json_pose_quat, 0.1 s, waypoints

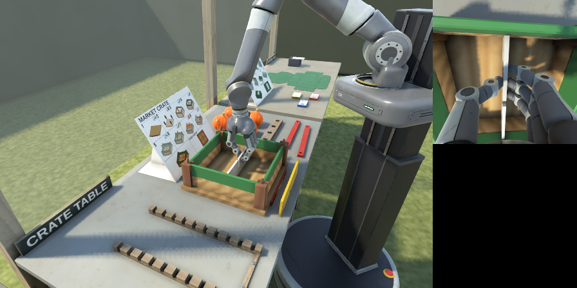R 460 -187 89, -7 4 -100, -70 71 8, 2, tips 0 -13 176, 30 11 179, 0 12 178, -30 12 178. Base. Camera 833 663 677, -25 -83 -51, -95 30 -2
{"arm": {"position": [0.460, -0.187, 0.089], "rotation": [0.026, 0.383, -0.923, -0.032], "gripper": 0.002, "thumb": [0.000, -0.013, 0.176], "index": [0.030, 0.011, 0.179], "middle": [0.000, 0.012, 0.178], "ring": [-0.030, 0.012, 0.178]}, "base": [0.000, 0.000, 0.000]}

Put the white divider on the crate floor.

{"arm": {"rotation": [0.025, 0.379, -0.925, -0.032], "gripper": 0.000, "thumb": [0.000, -0.014, 0.176]}}
